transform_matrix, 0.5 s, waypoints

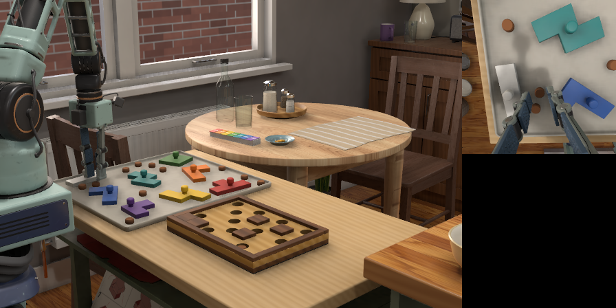R 360 289 49, 0 -1 -100, 25 -97 1, 30. Base. Camera -434 -1195 578, 62 73 -29, 76 -65 -1
matrix: 0.968 0.250 0.000 0.360 0.250 -0.968 -0.006 0.289 -0.002 0.006 -1.000 0.049; gripper: 0.030
base: 0.000 0.000 0.000

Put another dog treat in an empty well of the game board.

matrix: 0.969 0.247 -0.003 0.359 0.247 -0.969 0.000 0.288 -0.003 -0.001 -1.000 0.032
